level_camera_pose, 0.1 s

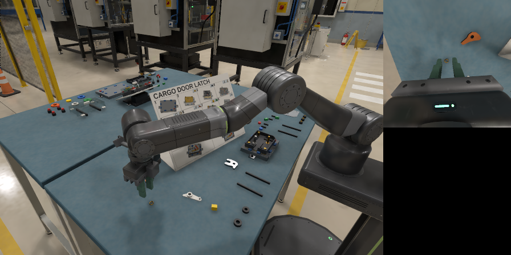R -128 501 460, 1 100 0, 45 0 89, 26. Base. Camera 553, 1 52 86, 100 -2 0
R468625365501600500545500589026 B500500500

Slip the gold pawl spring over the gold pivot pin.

R468628365500600500545500589026
